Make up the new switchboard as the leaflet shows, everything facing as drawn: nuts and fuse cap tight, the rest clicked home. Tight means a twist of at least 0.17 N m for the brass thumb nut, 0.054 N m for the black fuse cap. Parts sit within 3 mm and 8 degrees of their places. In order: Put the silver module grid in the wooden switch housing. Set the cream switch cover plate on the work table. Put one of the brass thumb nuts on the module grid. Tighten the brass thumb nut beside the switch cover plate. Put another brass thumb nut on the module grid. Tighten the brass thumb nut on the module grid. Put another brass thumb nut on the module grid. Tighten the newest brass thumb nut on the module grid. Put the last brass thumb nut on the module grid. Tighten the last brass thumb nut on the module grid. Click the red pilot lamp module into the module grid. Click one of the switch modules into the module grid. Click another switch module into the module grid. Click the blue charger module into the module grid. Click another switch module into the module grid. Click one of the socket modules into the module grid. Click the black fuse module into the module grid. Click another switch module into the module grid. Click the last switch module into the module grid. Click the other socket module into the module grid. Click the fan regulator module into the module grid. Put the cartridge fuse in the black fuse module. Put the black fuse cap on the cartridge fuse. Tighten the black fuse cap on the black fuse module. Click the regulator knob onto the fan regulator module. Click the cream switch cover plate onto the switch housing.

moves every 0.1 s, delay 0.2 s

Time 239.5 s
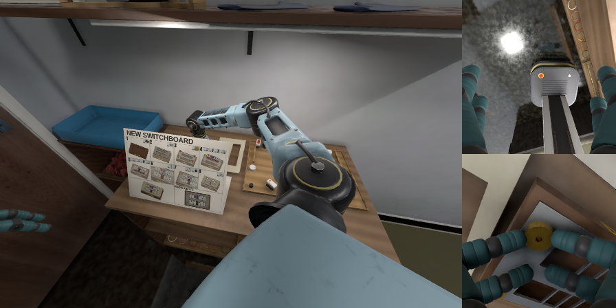C546 R465647389498600508404500474019t518483608i519517609m481513607r481487607e527564346 L385590268500600500559500581112t519566631i519434631m481434631r481566631e401528192 E446546

hold
hold
R501499499500502500500
hold
hold
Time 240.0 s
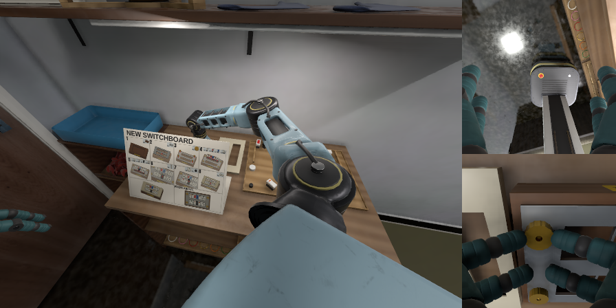C546 R468647389502600509402500520019t518483608i519518609m481514607r481487607e527564346 L385590268500600500559500581112t519566631i519434631m481434631r481566631e401528192 E446546

R500499499500497500500t500502499i500498499
R499499499500493500500t500499500i500500501
R498498499500483500500t500498500i500502500m500502500r500498500e497498500
R496498499500472500500t500496500i500504500m500505500r500495500
R493498498500455500500t500494500i500506500m500508501r500492501
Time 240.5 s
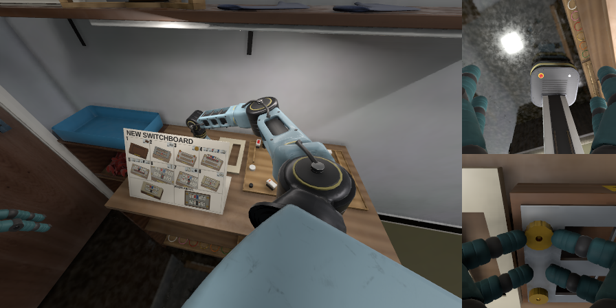C546 R468647389502600509402500518019t518482609i519518609m481514607r481487607e527564346 L385590268500600500559500581112t519566631i519434631m481434631r481566631e401528192 E446546

R491499496500441500500i500506499r500492501
R490499494500432500500t500498501i500503500m500505502r500494502
R491499492500427500500m500503501
R492499490500426500500t500501500i500499500m500502501r500498501
R493499489500425500500
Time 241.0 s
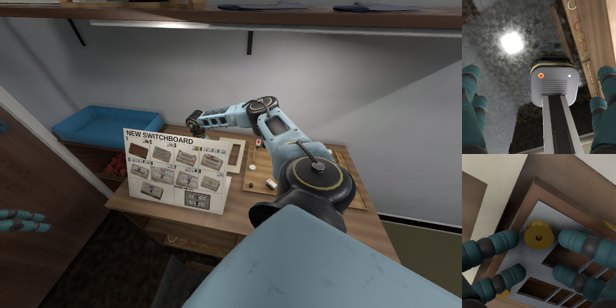C546 R464647388496600508413500450032t518476609i519524609m481521608r481478608e527564346 L385590268500600500559500581112t519566631i519434631m481434631r481566631e401528192 E446546

R495499488500425500500
R497499487500425500500e496501500
R500499487500425500500e496499500
R503499487500425500500
R505499487500425500500
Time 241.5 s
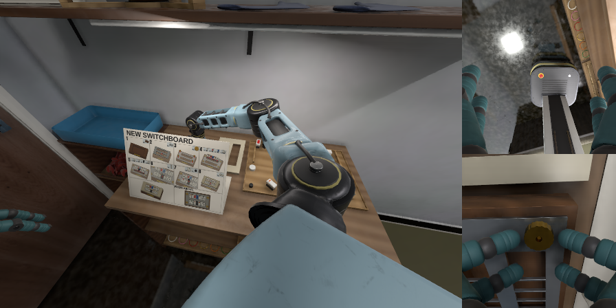C546 R462647385492600501488500401030t518477609i519524609m481523609r481477609e528565346 L385590268500600500559500581112t519566631i519434631m481434631r481566631e401528192 E446546

R508499488500425500500
R509499490500425500500
R511499492500425500500
R512499495500425500500
R512499497500425499500
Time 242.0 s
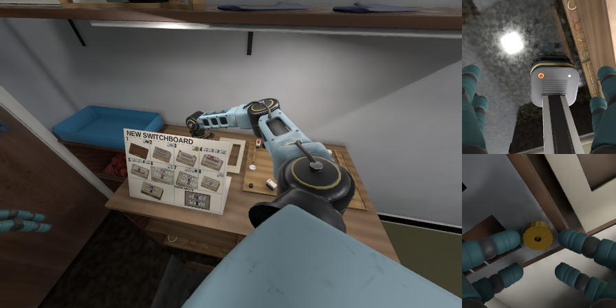C546 R464648380495600494579500438030t518477609i519524609m481523609r481477609e528565346 L385590268500600500559500581112t519566631i519434631m481434631r481566631e401528192 E446546

R513499500500425499500
R512499502500425499500
R511499504499425499500
R510499506500425500500
R508499508500425500500e495498501
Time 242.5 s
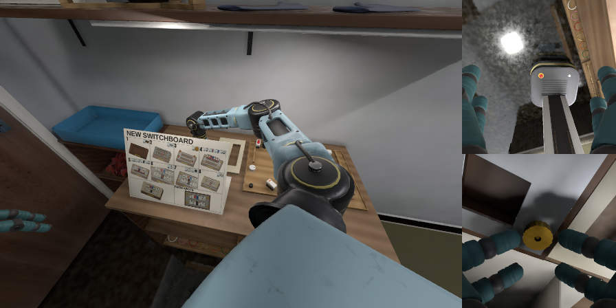C546 R469648379503600492593500535030t518477609i519524609m481523609r481477609e528565346 L385590268500600500559500581112t519566631i519434631m481434631r481566631e401528192 E446546

R506499509500425500500
R503499511500425500500
R501499511500425499500
R499499511500425499500
R497499510500426499500
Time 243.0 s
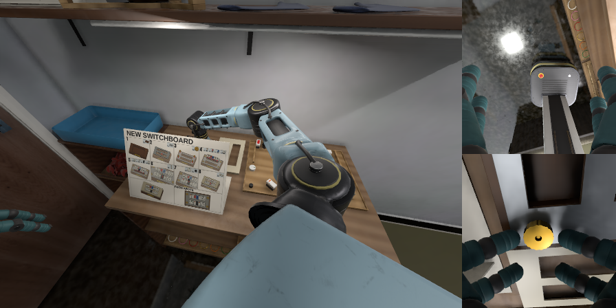C546 R472648384508600499508500600030t518477609i519524609m481523609r481477609e528565346 L385590268500600500559500581112t519566631i519434631m481434631r481566631e401528192 E446546

R496499508500436500500
R496499505500449500500
R497499503500468500500
hold
hold
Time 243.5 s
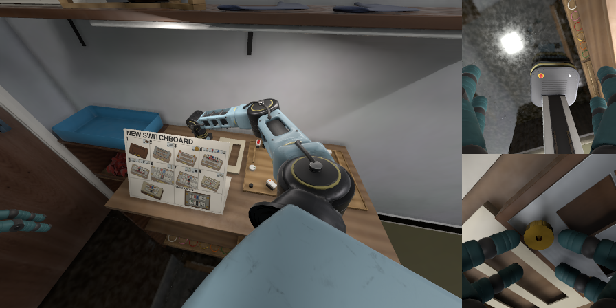C546 R470648387506600506431500573030t518477609i519524609m481523609r481477609e528565346 L385590268500600500559500581112t519566631i519434631m481434631r481566631e401528192 E446546

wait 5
R501499499
hold
hold
R501499498500501500500t500505500i500495500m500495500r500505500
R501499498500503500500
R501499498500504500500t500505500i500495500
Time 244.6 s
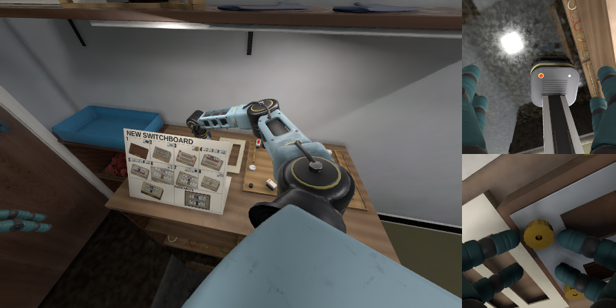C546 R470648388506600507422500562030t518477609i519523609m481523609r481477609e528565346 L385590268500600500559500581112t519566631i519434631m481434631r481566631e401528192 E446546

R501499498501506500500t500501500i500499500m500500501r500500501
R502499497501514500500t500502498i500496497m500497498r500503498
R503499495501526500500t500504497i500493495m500494496r500506496
R504499493500544500500t500506496i500490494m500491494r500509494
R505498490500558501500e497499501
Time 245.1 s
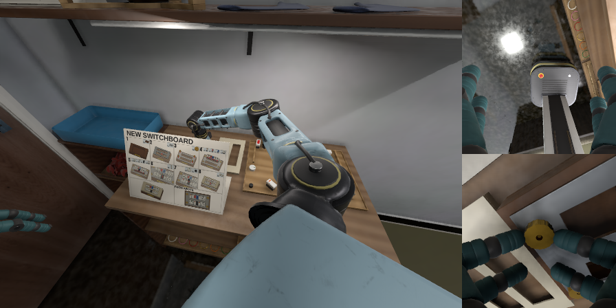C546 R470648388506600507426500567022t518481609i519519609m481519609r481481609e528565346 L385590268500600500559500581112t519566631i519434631m481434631r481566631e401528192 E446546

R504498488500568501500t500507497i500491496m500495498r500505498e496498501
R502498487500573500500
R500498486500575500500t500506497i500493497m500499501r500501501
R497499487500575500500m500501502r500499502
R495499488500575500500t500504498i500495497m500502502r500498502
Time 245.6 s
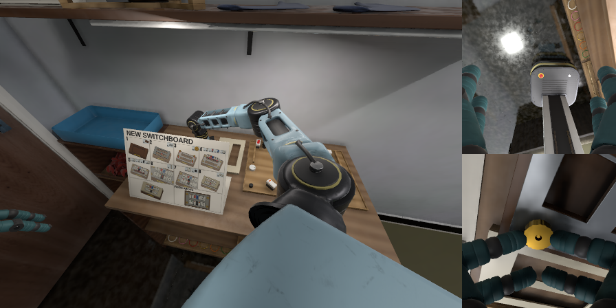C546 R472648384509600501492500600018t518483608i519517608m481510604r481490604e528565346 L385590268500600500559500581112t519566631i519434631m481434631r481566631e401528192 E446546

R493499490500575500500i500496498m500503502r500497502
R491499492500575500500t500503499i500497499m500503502r500497502
R490499493500576500500m500503502r500497502
R489499496500576500500
R489499498500576500500m500502501r500498501
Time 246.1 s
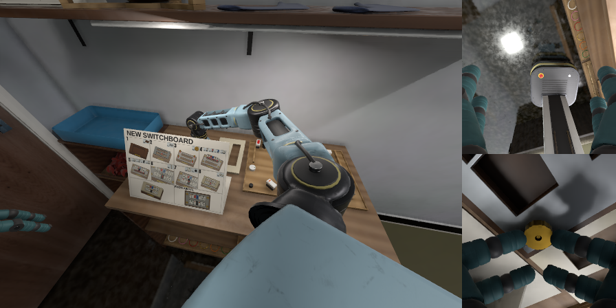C546 R470648380505600493581500559019t518482609i519517609m481512606r481488606e528565346 L385590268500600500559500581112t519566631i519434631m481434631r481566631e401528193 E446546

R489499501500575501500i500497498e498498500
R490499503501575501500
R491499506501575501500
R492499507500575500500m500499499r500501499
R494499509500575500500i500496498
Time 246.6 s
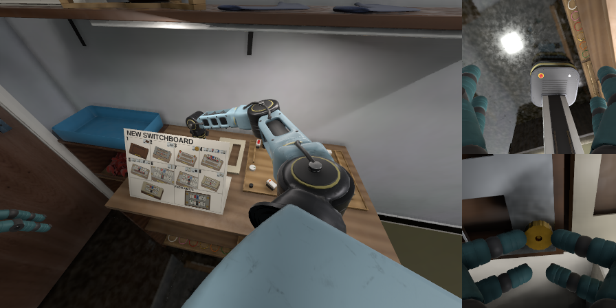C546 R465648379497600492592500461019t518482609i519518609m481514607r481486607e528565346 L385590268500600500559500581112t519566631i519434631m481434631r481566631e401528193 E446546

R496499510500576501500
R499499511500576501500
R501499511501576501500
R503499511500575500500
R506499510500575500500e496496500
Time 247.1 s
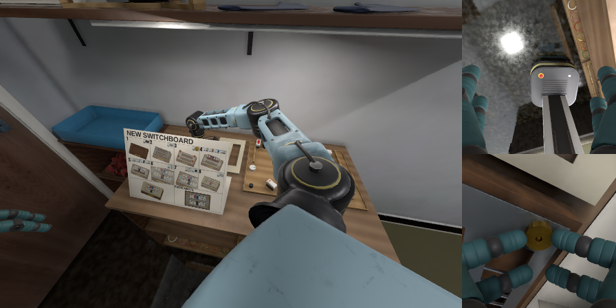C546 R462648384491600500503500400019t518483609i519518609m481513607r481486607e528565346 L386590268500600500559500581112t519566631i519434631m481434631r481566631e401528192 E446546

R508499509500575500500
R510499508501575500500
R511499506501575500500
R512499504501573500500
R511499501501564500500
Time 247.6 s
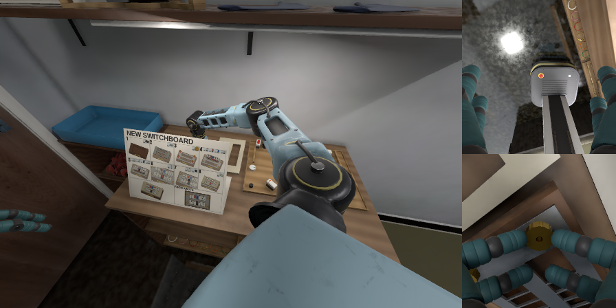C546 R464648388495600506422500437019t518483609i519518609m481513606r481486606e527564346 L385590268500600500559500581112t519566631i519434631m481434631r481566631e401528192 E446546

R509499500500551500500i500496498m500501501r500499501
R506499499500532500500
hold
Rt500502499
R501499499500502500500
